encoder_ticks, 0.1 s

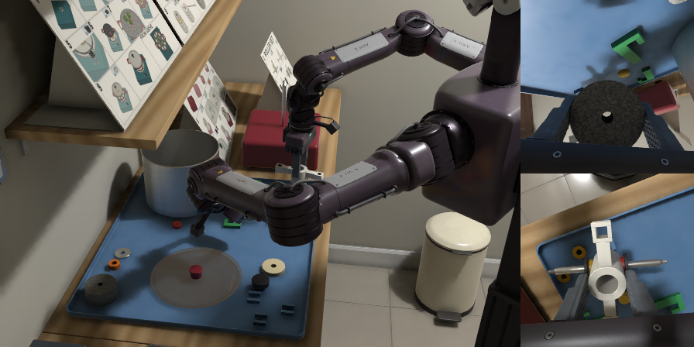R joints 106 -8 -111 69 -73 22 146, 497 93 134, 0 1 -100, -37 93 1, 41. L joints 65 78 -79 92 -46 38 17, 506 300 110, 24 -75 -62, 95 5 30, 72. Torso joints 765. Base. Camera -435 1202 1008, 59 -61 -52, -72 -70 1
3253,1954,789,2832,1215,2304,3709,41,2785,2941,1152,3100,1521,2478,2238,72,765,0,0,2048

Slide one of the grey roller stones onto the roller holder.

3254,1954,789,2833,1214,2304,3709,31,2712,2976,1173,3157,1602,2523,2438,62,765,0,0,2048
